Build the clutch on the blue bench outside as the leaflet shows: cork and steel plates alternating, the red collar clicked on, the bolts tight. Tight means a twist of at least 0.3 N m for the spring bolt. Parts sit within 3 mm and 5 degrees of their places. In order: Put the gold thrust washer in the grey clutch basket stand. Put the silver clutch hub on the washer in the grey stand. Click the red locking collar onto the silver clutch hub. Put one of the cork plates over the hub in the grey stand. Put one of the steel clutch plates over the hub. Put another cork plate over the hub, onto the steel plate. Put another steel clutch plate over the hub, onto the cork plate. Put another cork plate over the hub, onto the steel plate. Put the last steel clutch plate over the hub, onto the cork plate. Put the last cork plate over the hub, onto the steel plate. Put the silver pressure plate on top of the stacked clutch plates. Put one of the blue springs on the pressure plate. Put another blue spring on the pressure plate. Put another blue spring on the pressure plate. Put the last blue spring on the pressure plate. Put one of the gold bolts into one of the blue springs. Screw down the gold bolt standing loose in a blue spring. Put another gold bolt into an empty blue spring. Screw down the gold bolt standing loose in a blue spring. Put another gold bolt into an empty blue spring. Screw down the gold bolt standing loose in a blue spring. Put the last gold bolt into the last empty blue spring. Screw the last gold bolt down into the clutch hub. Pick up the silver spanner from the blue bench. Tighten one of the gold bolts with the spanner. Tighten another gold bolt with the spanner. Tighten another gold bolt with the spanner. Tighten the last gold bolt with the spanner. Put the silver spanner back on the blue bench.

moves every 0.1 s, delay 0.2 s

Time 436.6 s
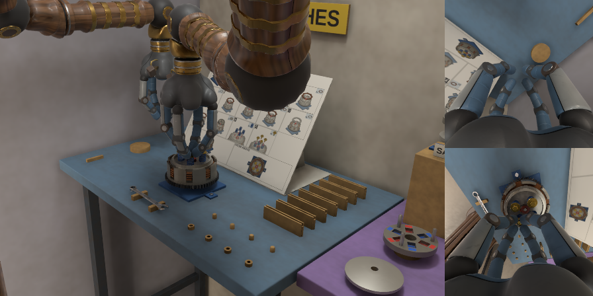C522 R485598485501600499599499484013t500484679i516500679m500516679r484500679e519531385 L462598556500600500420500439026t500523679i523500679m500477679r477500679e391522479

R500498499500449500500e509489507
R500499498500449500500
R501499498500450501500
R500499498500450501500
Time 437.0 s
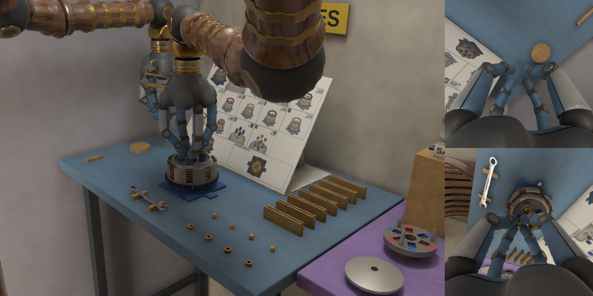C522 R485598485501600500582499557013t500484679i516500679m500516679r484500679e523528387 L462598556500600500420500439026t500523679i523500679m500477679r477500679e391522479

R500499498500450500500e507488507
R500499499500450500500
R501498499500450501500
R500499498499449501500
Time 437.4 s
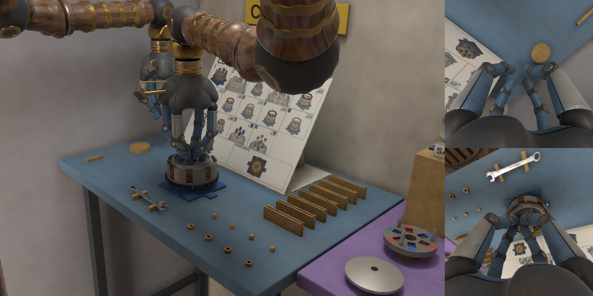C522 R485598485501600501520499598013t500484679i516500679m500516679r484500679e527525388 L462598556500600500420500439026t500523679i523500679m500477679r477500679e391521479

R500498499500449500500e505487508
R500499499500450500500
R500499498500450500500
R499499498500450501500
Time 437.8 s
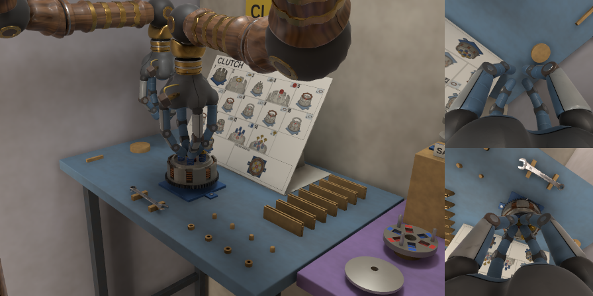C522 R485598485500600501446500584013t500484679i516500679m500516679r484500679e531521390 L462598556500600500420500439026t500523679i523500679m500477679r477500679e391521479

R500499498500451501500e504488507
R501498498500452500500
R501498499500452500500
R499499498500451500500
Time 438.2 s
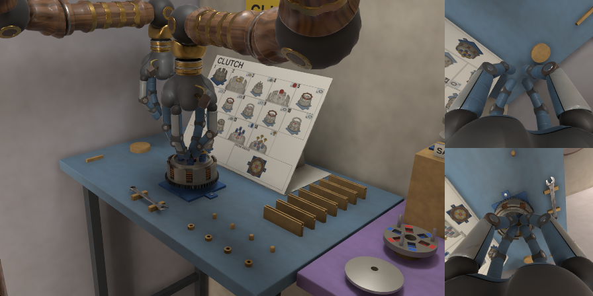C522 R485598485500600500403500524013t500484679i516500679m500516679r484500679e534517392 L462598556500600500420500439026t500523679i523500679m500477679r477500679e391521479

R500499498500452500500e502488507
R500499498500452501500
R500498499500452501500
R500499498500452500500e500486508
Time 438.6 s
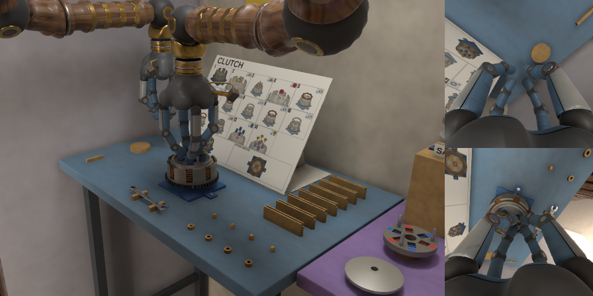C522 R485599485500600500412500453013t500484679i516500679m500516679r484500679e536513394 L462598556500600500420500439026t500523679i523500679m500477679r477500679e391522479

R500498499500452500500
R500498499500451501500e500482509
R499499498500451501500e502470513
R501501499501465500500e500471513
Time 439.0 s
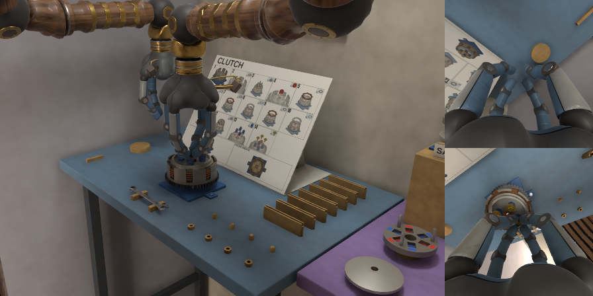C522 R485599485500600499476499403013t500484679i516500679m500516679r484500679e537507396 L462598556500600500420500439026t500523679i523500679m500477679r477500679e391522479

R502506499500485500500
R500507498500509501500e492512498
R499504498500532501500e489532489
R500504497500545500500e487536487
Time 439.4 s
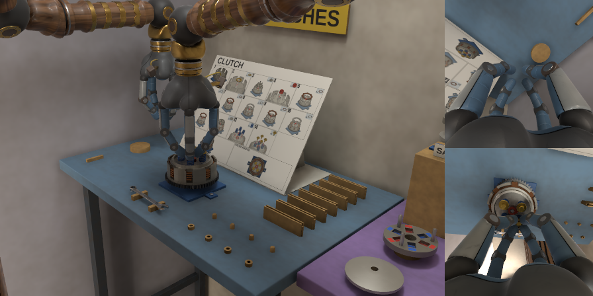C522 R485600485500600500506500400013t500484679i516500679m500517679r483500679e538501399 L462598556500600500420500439026t500523679i523500679m500477679r477500679e391521479

R500504497500549500500m499499500
R499504497500549499500
R499503497500549499500i498500499
R499503497500549500500t500501499m499498500r501499499
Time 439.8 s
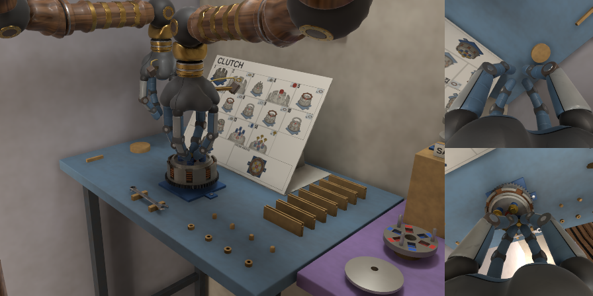C522 R485600485499600500437500422014t500483679i517500679m500517679r483500679e536512394 L462598555500600500420500439026t500523679i523500679m500477679r477500679e391522479

R500504497500549500500i498501499
R499503497500550500500e491507499
R499503497500551500500i498501499r502500499
R500503497500551499500
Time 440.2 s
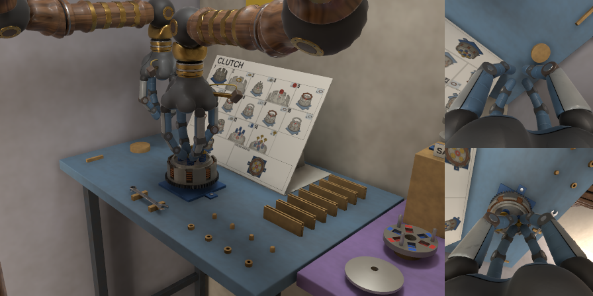C522 R485600485499600501403499475014t500483679i517500679m500517679r483500679e534516392 L462598556500600500420500439026t500523679i523500679m500477679r477500679e391522479

R499503497499551499500t500502499i497501499r502500500
R499503498500551500500m500498499
R500503497500551500500r503500500e491507498
R500503497500551500500t500503499r503500499
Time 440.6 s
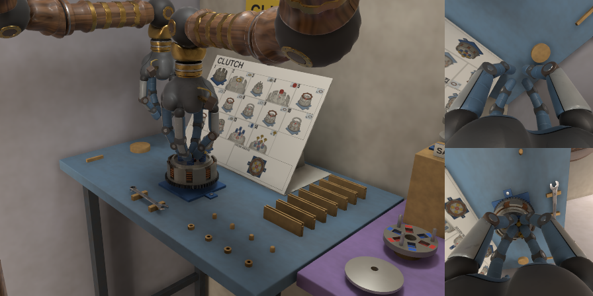C522 R485600485500600500413500549014t500483679i517500679m500517679r483500679e531520391 L462598556500600500420500439026t500523679i523500679m500477679r477500679e391522479

R499504497500551500500m500498499
R499504497500551500500i497501499
R499504497500551500500e489506499
R499504497500551500500t500503499r504500498
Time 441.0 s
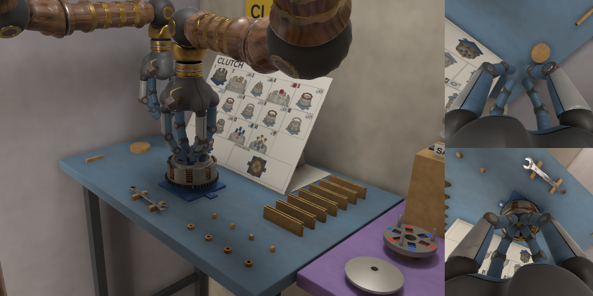C522 R485600485500600501470499595014t500483679i516500679m500517679r483500680e528524389 L462598556500600500420500439026t500523679i523500679m500477679r477500679e391522479

R500503497499551500500m500497498
R500503497499551500500t500503499
R499504497500551499500
R499504497500551499500r504500498e488504499
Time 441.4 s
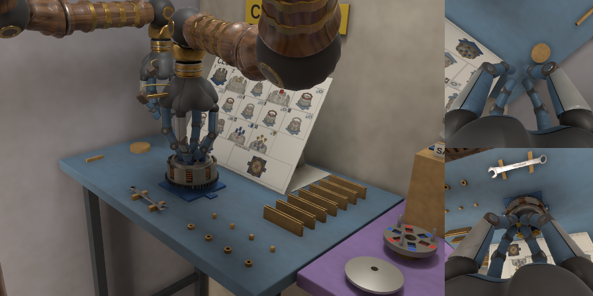C522 R486600485500600500543500590014t500484679i516500679m500517679r483500679e524527388 L462598556500600500420500439026t500523679i523500679m500477679r477500679e391522479

R500504497500551500500e489504499
R500504497500551500500m501496498r505499498e488504499
R500504497500552499500e488505499
R500504497500552499500m500495498e488504499
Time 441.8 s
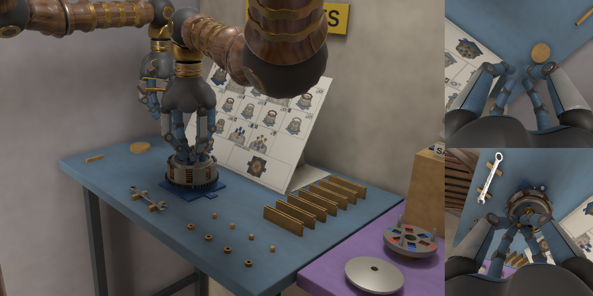C522 R485600485500600500593500536014t500484679i516500679m500518679r483501679e520529386 L462598555500600500420500439026t500523679i523500679m500477679r477500679e391521479

R500504497500551500500r505498497
R500504497500551500500m498495498
R500503496500551499500m497495498
R500501496499542499500r505497498
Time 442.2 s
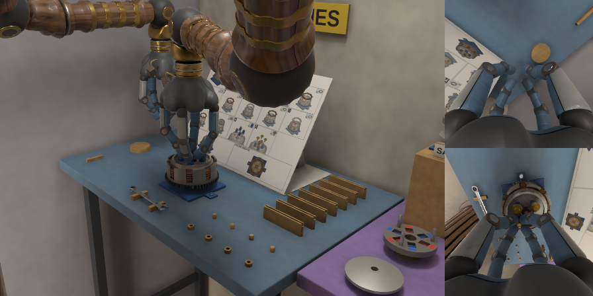C522 R485600485499600500592500462014t500484679i517499679m503517679r483502679e516532385 L462598556500600500420500439026t500523679i523500679m500477679r477500679e391521479

R499497496500522500500i497503498m495495498
R500491496m496495498
R500484496t500501499i496503498r501499500
R501484497t500499500i499500500m500501500r498501501
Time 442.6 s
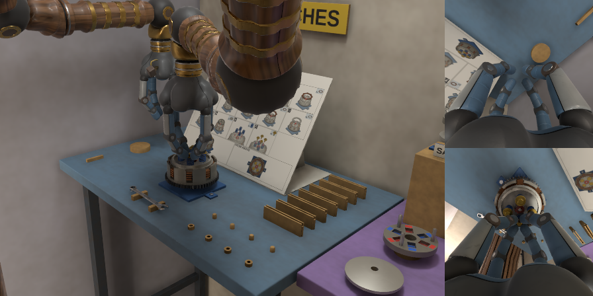C522 R485599485499600500565500424010t500485678i516500679m500515678r487499677e514534384 L462598556500600500420500439026t500523679i523500679m500477679r477500679e391522479

R501491498i502499501m501503501r497501501
Rt500499500m502503501
R500499499t500499501i502499501m501502501r498501501
hold
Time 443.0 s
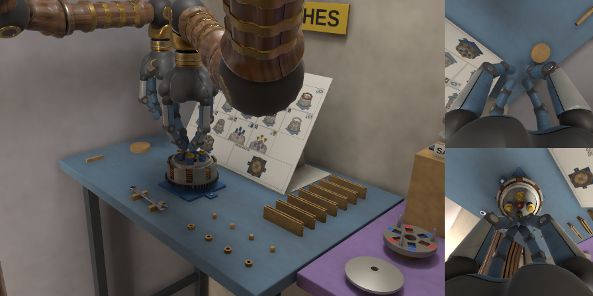C522 R485594484500600500565500424011t500485678i515501678m499515678r485499678e514533384 L462598556500600500420500439026t500523679i523500679m500477679r477500679e391522479

hold
R504499493500497500500t500498500i502500500m500503500r498500500 L500499492500498500500t500499500i498500500m500501500r501500500
R508500486500493500500t500492499i508500500m500508500r492500500e510505495 L500499485500496500500t500498499i498500499m500501499
R515501475500486500500i508500500m500508500r492500500 L500500473500493500500t500499500i499500500m500501500
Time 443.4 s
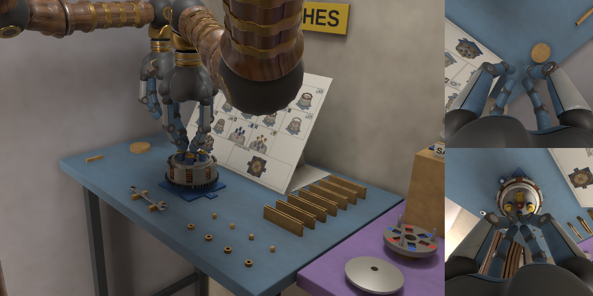C522 R485594484500600500565500424013t500484679i516500679m500516678r484500679e515534383 L462598555500600500421500439026t500523679i523500679m500477679r477500679e390522478

R523501465500480500500t500494500 L500501461500490500500
R529502456500475500500 L501502450500487500500
R533503450499471500500 L501503443500484500500e488527468
R534503448499469500500i501500500r499500500 L501503441499483500500e490527465
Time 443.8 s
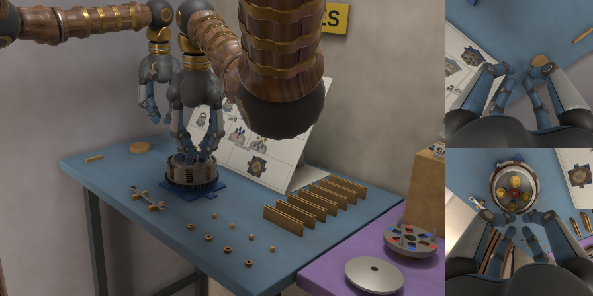C522 R493595473500600500581500442028t500476679i524500679m500524678r476500679e524544371 L462599542500600500429500430024t500522679i522500679m500478679r478500679e385531468

R535503448499469500500 L501503440499484500500e493528462
R534503449498469499500e518519458 L501503441499484501500e493523464
R532504451498471499500e513517459 L501503444499484501500e484506478
R527503460499476500500e507513466 L500503455499487500500e479492493
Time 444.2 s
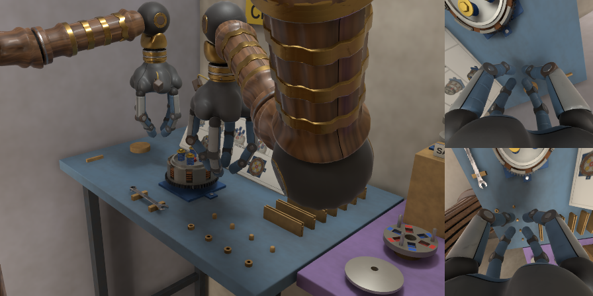C522 R508596451500600501599500484029t500475679i525500679m500524678r475500679e532556350 L462600517500600501448501414024t500522679i522500679m500478679r478500679e379543451

R520502470498482500500 L499503465498491500500e481487501
R516501475498485499500 L499503471498493500500e485487504
R516502476499486499500e507504481 L500502473499493500500e486487505
R517502475499486499500e515502480 L500502469499491500500e485485505
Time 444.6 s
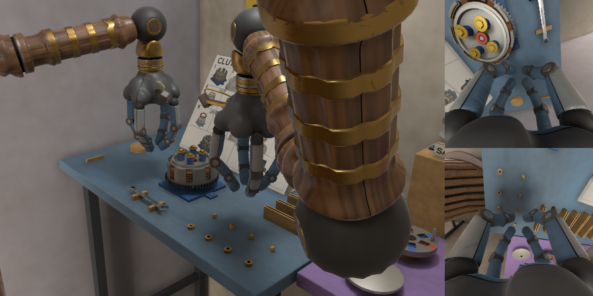C522 R518597435500600501598500518029t500475679i525500679m500524678r475500679e533561336 L462601499500600501464501407024t500522679i522500679m500478679r478500679e370539448

R518501474499485500500e518500480 L500504463499490500500e484483507
R517501474499485500500e517500479 L500505460499489500500e485481509
R514501477499488500500e514500482 L500509461499489500500e488482509
R511501482499491500500e510499487 L500514463499488500500e491485509
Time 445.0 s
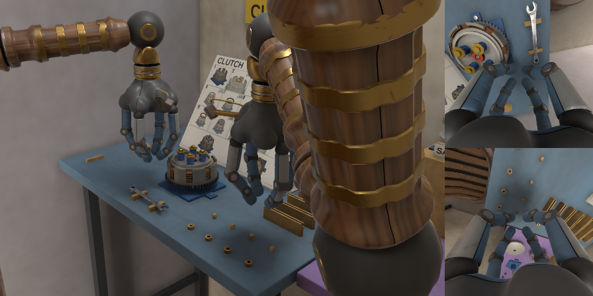C522 R525598424500600501592499539029t500475679i525500679m500524678r475500679e538562325 L462603485500600501478501402024t500522679i522500679m500478679r478500679e363532451

R507500489499494500500e507499494 L500515471499490500500e495489507
L500512482499494499500e498493506
L500507491499497499500e499497503
R500500499 L500502496e500499501
